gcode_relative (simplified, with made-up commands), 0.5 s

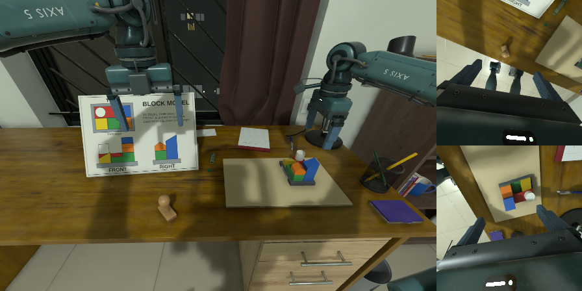R 486 -410 952, 0 -1 -100, 97 -24 0, 110. L 493 49 1036, 0 0 -100, 0 -100 0, 110. Base. Camera 116 -19 1209, 81 -18 -56, -22 -98 0

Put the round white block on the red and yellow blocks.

M2
